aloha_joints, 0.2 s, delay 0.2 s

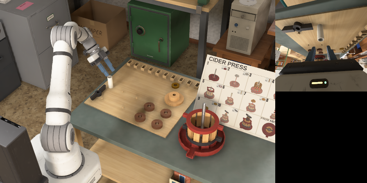R joints -28 48 79 -34 79 136, 618 156 115, -4 -64 -77, 100 -7 0, 39. Torso joints 447. Base. Camera -603 -826 1303, 63 42 -65, 52 -85 -5
[-0.482, 0.833, 1.377, -0.585, 1.377, 2.372, 0.35, 0.447, 0.000, 0.000, 0.000]

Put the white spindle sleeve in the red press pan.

[-0.489, 0.857, 1.361, -0.586, 1.376, 2.384, 0.35, 0.447, 0.000, 0.000, 0.000]
